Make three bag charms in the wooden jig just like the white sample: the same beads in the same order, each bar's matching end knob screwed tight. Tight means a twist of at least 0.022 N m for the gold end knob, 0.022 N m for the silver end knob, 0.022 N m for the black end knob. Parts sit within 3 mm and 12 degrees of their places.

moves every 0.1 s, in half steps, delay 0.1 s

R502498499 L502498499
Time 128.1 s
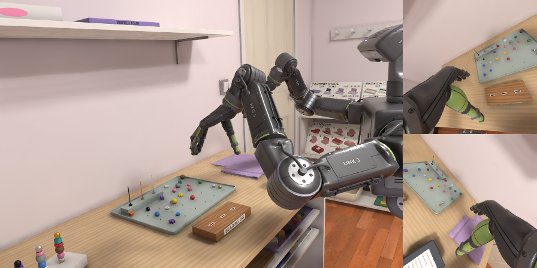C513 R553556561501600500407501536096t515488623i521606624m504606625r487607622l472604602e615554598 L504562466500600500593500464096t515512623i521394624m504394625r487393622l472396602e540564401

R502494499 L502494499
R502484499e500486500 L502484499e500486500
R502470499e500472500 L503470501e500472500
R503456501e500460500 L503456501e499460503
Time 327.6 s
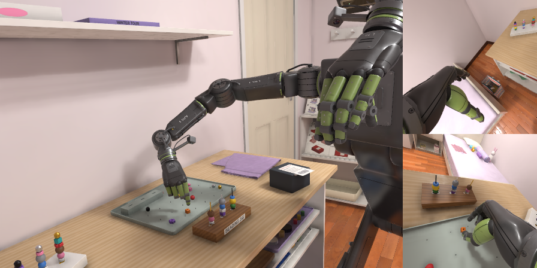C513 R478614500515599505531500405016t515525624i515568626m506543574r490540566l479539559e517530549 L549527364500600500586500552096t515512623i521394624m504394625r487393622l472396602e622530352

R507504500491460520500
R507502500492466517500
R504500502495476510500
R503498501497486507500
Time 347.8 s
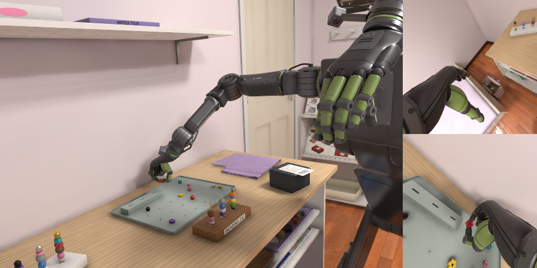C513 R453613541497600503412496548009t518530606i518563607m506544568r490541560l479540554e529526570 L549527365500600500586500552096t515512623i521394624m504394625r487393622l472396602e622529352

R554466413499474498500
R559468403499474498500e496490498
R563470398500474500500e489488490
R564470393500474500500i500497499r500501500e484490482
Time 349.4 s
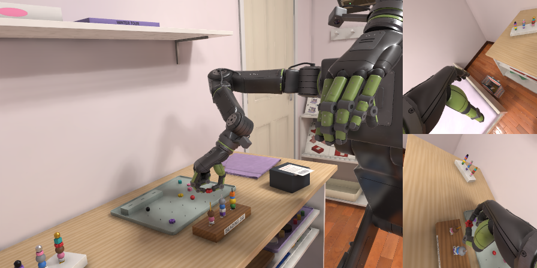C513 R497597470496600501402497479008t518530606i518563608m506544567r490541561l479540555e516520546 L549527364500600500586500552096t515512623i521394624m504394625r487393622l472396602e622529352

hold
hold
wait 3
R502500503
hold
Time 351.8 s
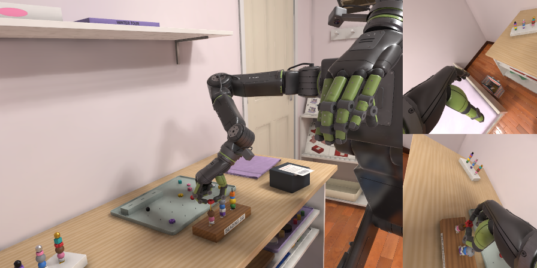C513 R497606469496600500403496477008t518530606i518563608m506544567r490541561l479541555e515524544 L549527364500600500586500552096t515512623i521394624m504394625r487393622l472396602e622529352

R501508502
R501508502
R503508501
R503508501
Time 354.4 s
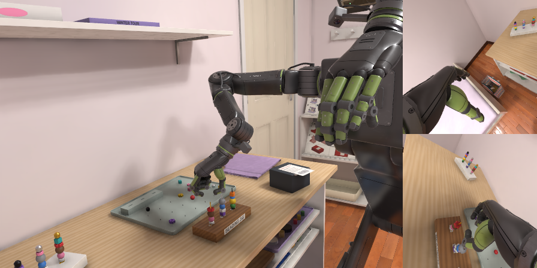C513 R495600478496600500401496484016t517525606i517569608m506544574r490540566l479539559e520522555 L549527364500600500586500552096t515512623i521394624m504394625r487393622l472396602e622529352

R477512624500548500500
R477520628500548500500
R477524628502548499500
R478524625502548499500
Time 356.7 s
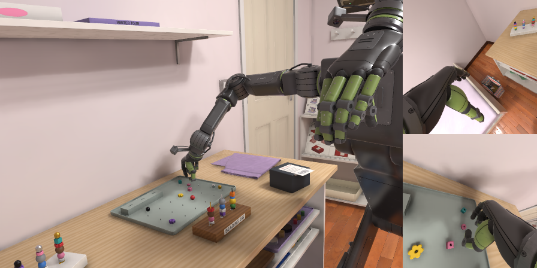C513 R478620563499600504459496591016t517525606i517569608m506544574r490540566l479539560e536527578 L549527365500600500586500552096t515512623i521394624m504394625r487393622l472396602e622529352

hold
hold
R503508501t500501500i500499500
R501520502t501505499i501496499m500500499r500500499l500501499
R501526502t500502500i500498500m500500501r501500500l500501500
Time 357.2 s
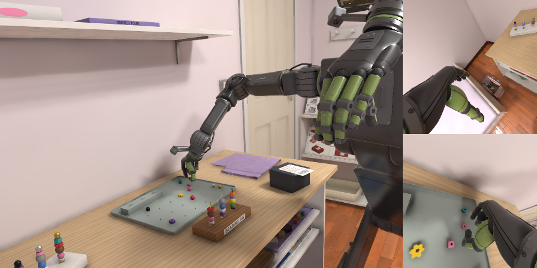C513 R478622563499600504459496591016t517526606i517569607m506544574r490540566l479539560e535528577 L549527365500600500586500552096t515512623i521394624m504394625r487393622l472396602e622529352

R501526502500502500500t501505499i501496499m500500498r500500498l500500498
R503522501t500499500i500499500m500500501r500500501l500499500
R503514501t500503499i500496499m500500498r500500498l500500499
Rt500498501i500501501m500500501r500500501l500500501
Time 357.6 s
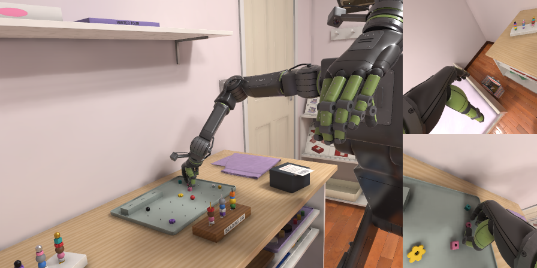C513 R478627563499600504460496592010t517529606i518565607m506543573r490540565l478539559e533530575 L549527365500600500586500552096t515512623i521394624m504394625r487393622l472396602e622529352

Ri500502501m500500501
R502498499t500497501
Rt500497501
hold
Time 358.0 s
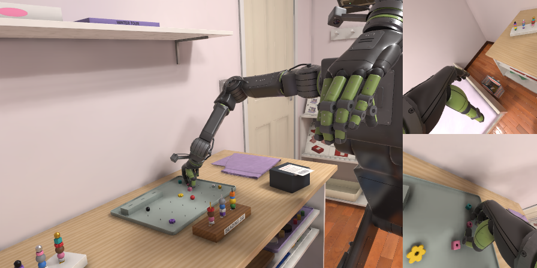C513 R478628563499600504460496592012t517528606i518567608m506543574r490540566l478539559e533530574 L549527365500600500586500552096t515512623i521394624m504394625r487393622l472396602e622529352

hold
Rt500498501i499500500
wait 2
Rt500503501i500495500
hold
Rt501504500i501495500
Ri501495500
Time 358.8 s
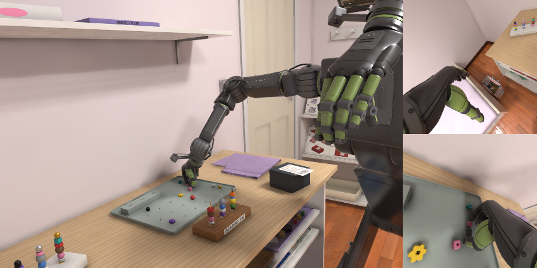C513 R478628563499600503460497592008t517530606i518562608m506543574r490540566l478539559e533530574 L549527364500600500586500552096t515512623i521394624m504394625r487393622l472396602e622529352

Rt501503500i501495500
R503500501t500498500i500495500
Rt500499500i500499500
Rt500502499i500498498m500500497r500501498l501500498
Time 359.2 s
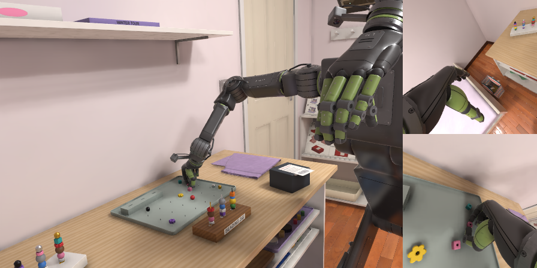C513 R478628563499600504460496592006t518530606i518558608m506543574r490540566l478539559e533530574 L549527365500600500586500552096t515512623i521394624m504394625r487393622l472396602e622529352

Rt500504499r500500497
Rt500504499i500497499m500500497l501501497
Rm500500497r500500497
Ri501496499m500500497r500500497l500500498
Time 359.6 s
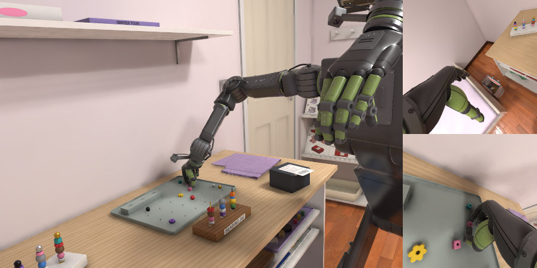C513 R478628563499600504460496592004t518533606i518559607m506543571r490540563l479540556e533530574 L549527364500600500586500552096t515512623i521394624m504394625r487393622l472396602e622529352

Rm500500497r500500497l500500498
hold
R501496502m500500497r500501498l500501498
R501490502
R504480495501498502500
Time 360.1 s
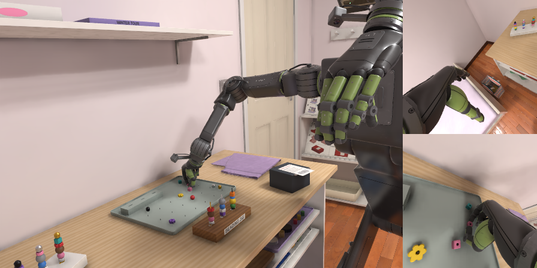C513 R478628563499600504460496592003t518533606i519559608m506544567r490541559l479540554e533530575 L549527365500600500586500552096t515512623i521394624m504394625r487393622l472396602e622529352

R508468483501492502500m500501498r499501498l500501499
R513462465500488500500
R521460444500484500500
R527458423500478500500
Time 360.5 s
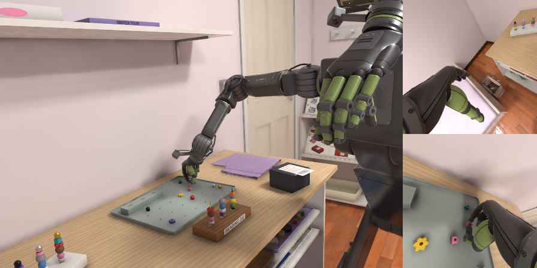C513 R480621558499600504454496589004t518533606i519559608m506544564r490542558l478541553e536528577 L549527365500600500586500552096t515512623i521394624m504394625r487393622l472396602e622529352

R534458407500478500500
R536458396500478500500e477492479
R538460393500478500500e468490468
R538460393500478500500
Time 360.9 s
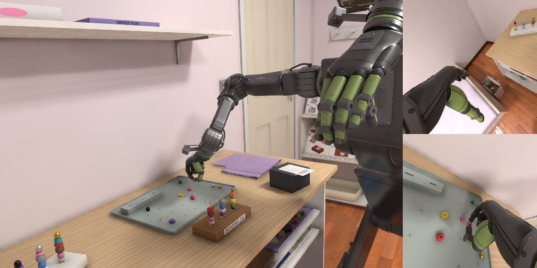C513 R487613538498600504440496580004t518533606i519559608m506545564r490542557l478541552e532526573 L549527365500600500586500552096t515512623i521394624m504394625r487393622l472396602e622529352

R539462394499480498500
R538462393499480498500
R540464392500478500500
R540466392500478500500
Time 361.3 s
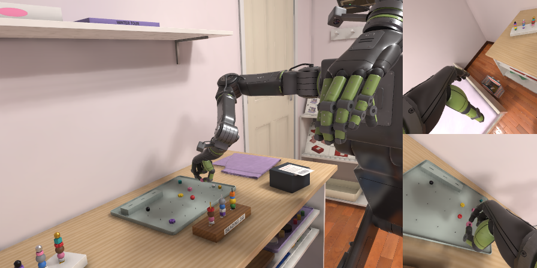C513 R495605515498600503428496570004t518533606i519559608m506545564r490542557l478541552e523526562 L549527365500600500586500552096t515512623i521394624m504394625r487393622l472396602e622529352

R538466393500478500500
R535470399499478498500
R533476410499478498500
R528484428500480500500e477492439
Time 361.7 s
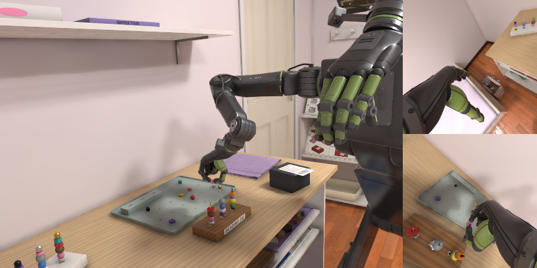C513 R503599492497600503418496557004t518533606i519559608m506545564r490542557l478541552e516525546 L549527364500600500586500552096t515512623i521394624m504394625r487393622l472396602e622529352

R522492446500482500500e485496450
R516500461500486500500e490500466
R509506477499490498500e495504482
R505506490497492499500e499502491
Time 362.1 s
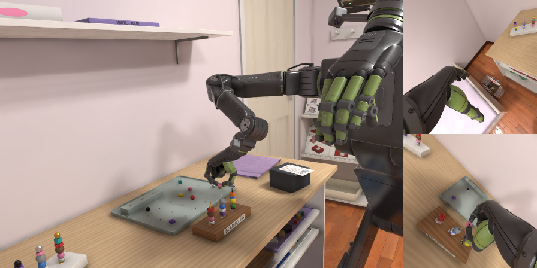C513 R507598481497600503412496547004t518533606i519559608m506545564r490542557l478541552e514525537 L549527364500600500586500552096t515512623i521394624m504394625r487393622l472396602e622529352

R503504498
hold
R501498502
hold
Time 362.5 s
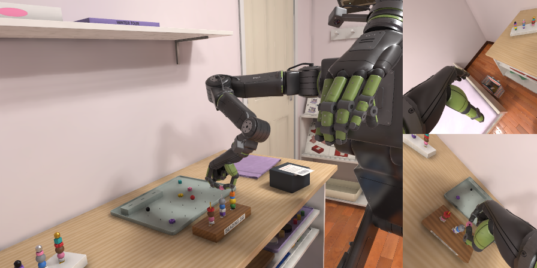C513 R507599480497600502410497544004t518533606i519559608m506545564r490542557l478541552e514525537 L549527364500600500586500552096t515512623i521394624m504394625r487393622l472396602e622529352

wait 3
R502500503
hold
hold
R501498502
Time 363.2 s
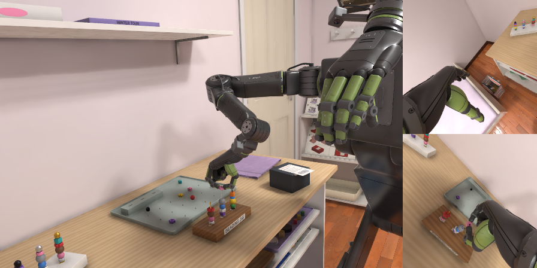C513 R507599481497600502410497544004t518533606i519559608m506545564r490542557l478541552e514525538 L549527364500600500586500552096t515512623i521394624m504394625r487393622l472396602e622529352

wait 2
R501502502
R501506502
R501508502
R501508502
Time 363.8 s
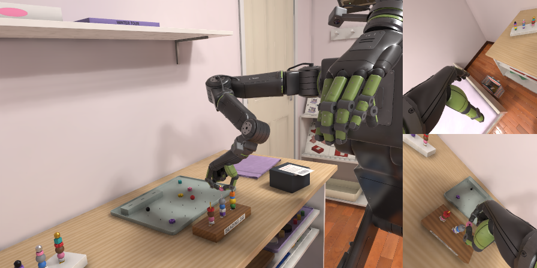C513 R507601481497600502410497544004t518533606i519559608m506545564r490542557l478541552e514526538 L549527364500600500586500552096t515512623i521394624m504394625r487393622l472396602e622529352

R501508502
R501508502
R501508502
R501508502
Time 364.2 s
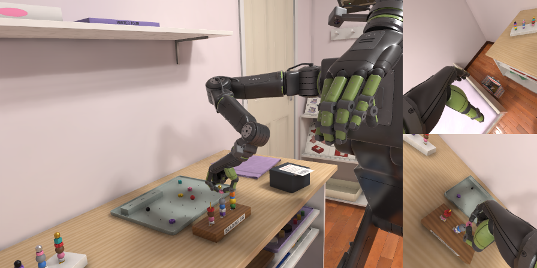C513 R507603481497600502410497544004t518533606i519559608m506545564r490542557l478541552e514527537 L549527364500600500586500552096t515512623i521394624m504394625r487393622l472396602e622529352

R503508501
R503508501
R500508500
R500508500
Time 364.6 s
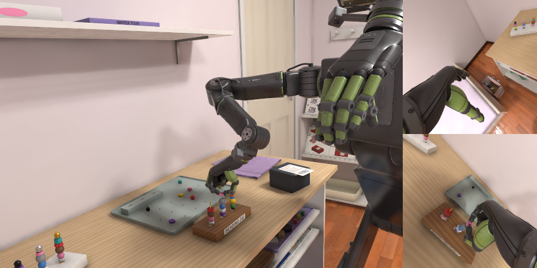C513 R507605481497600502410497544004t518533606i519559608m506545564r490542557l478541552e514528537 L549527364500600500586500552096t515512623i521394624m504394625r487393622l472396602e622529352

R503508501
R503506501
R501504502
R501498502
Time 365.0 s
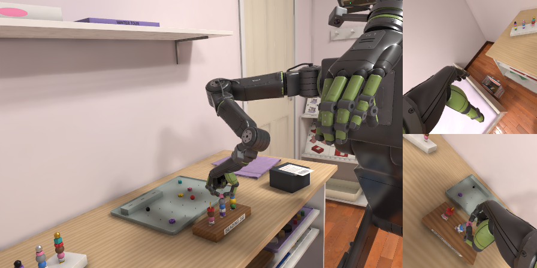C513 R507606481497600502410497544003t518533606i519559608m506545564r490542557l478541552e514529536 L549527364500600500586500552096t515512623i521394624m504394625r487393622l472396602e622529352

hold
hold
hold
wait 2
Rt500501500i500497499
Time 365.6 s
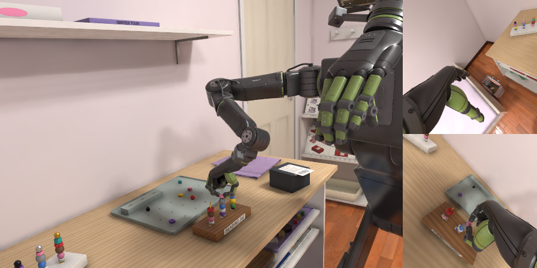C513 R507606481497600502410497544003t518533606i519559608m506545564r490542557l478541552e514528536 L549527364500600500586500552096t515512623i521394624m504394625r487393622l472396602e622529352

R501498502t500501500i500499500
Rt500498500i500502500
Rt500495501i500504500
Rt499490500i499511500m500500502r500499502l500499501
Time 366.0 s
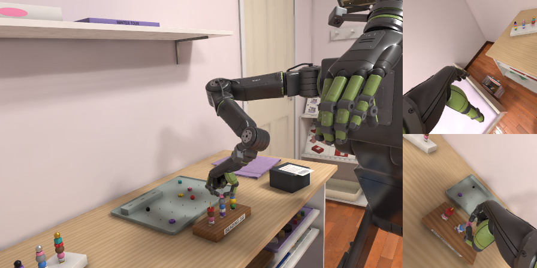C513 R507606481497600502410497544006t518531606i518561608m506545564r490542557l478541552e514528537 L549527364500600500586500552096t515512623i521394624m504394625r487393622l472396602e622529352

Rt499493500i499509500m500499505r500500503l500500503
Rm500500506r500499504l501498505
Rm500500506
R503496501m500500505r500500502l500500502
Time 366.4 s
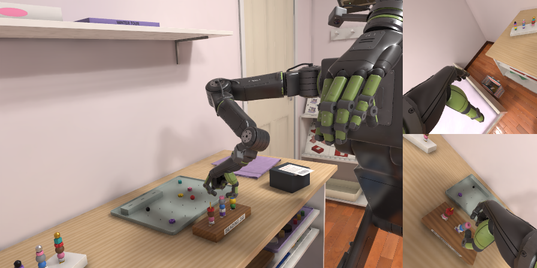C513 R507606481497600502410497544018t517524606i518570608m506544570r490541562l479540557e514528537 L549527364500600500586500552096t515512623i521394624m504394625r487393622l472396602e622529352

Rr500500502l500500502
R501494502
R501490502m500500501r500500502
R499482503501496502500r500500502
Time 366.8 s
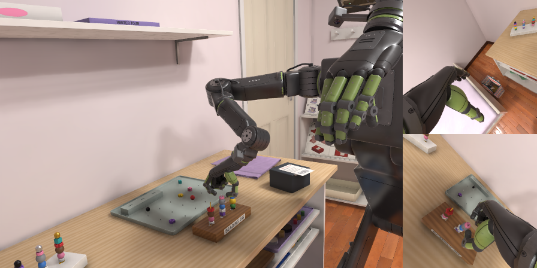C513 R507605481497600502410497544017t517524606i518570608m506544574r490541564l478540559e514528537 L549527364500600500586500552096t515512623i521394624m504394625r487393622l472396602e622529352

R494470502501490502500l501500501
R476468503500482500500r500500502
R450480508500472500500
R426498514500468500500
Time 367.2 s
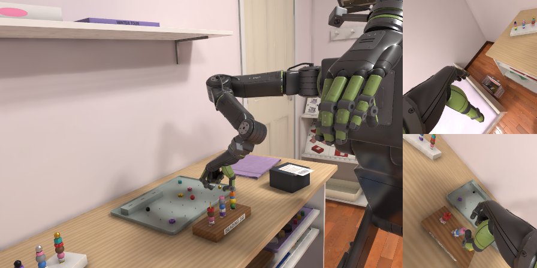C513 R501600481497600502405496532017t517524606i518570608m506544574r490541566l479539560e515524543 L549527364500600500586500552096t515512623i521394624m504394625r487393622l472396602e622529352

R406516517500466500500
R398532515500464500500
R398542515501464502500
R408546516499466503500
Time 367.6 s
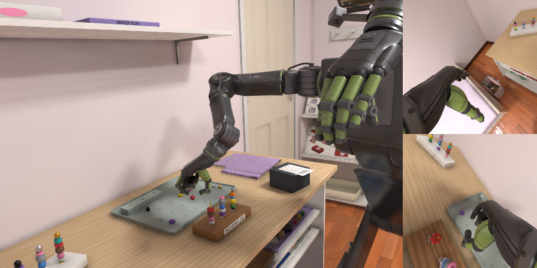C513 R480606484497600502400497507017t517524606i518570608m506544574r490541566l479540560e517524550 L549527364500600500586500552096t515512623i521394624m504394625r487393622l472396602e622529352

R423548513498466501500
R443546510498466501500
R464542506499468503500
R481534503499474503500
